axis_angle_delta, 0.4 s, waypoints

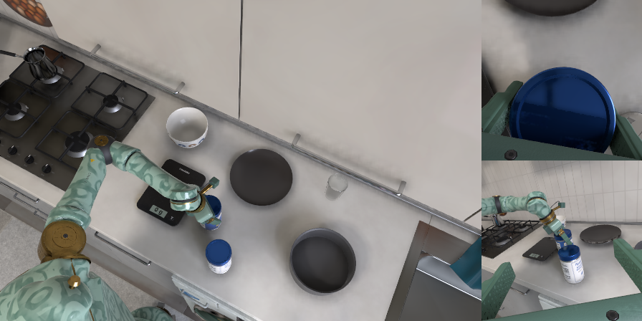R 389 -145 313, 18 98 -11, 98 -18 1, 110. L 455 320 98, 36 7 -93, 18 -98 0, 84. Camera 380 -177 1411, 15 43 -89, 96 -30 2

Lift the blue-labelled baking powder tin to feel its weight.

right position: 0.0 0.0 0.0; rotation: -0.20 -0.92 -0.34 0.1
left position: -0.1 0.0 3.4; rotation: -0.50 -0.84 0.20 0.1; gripper: 7.4
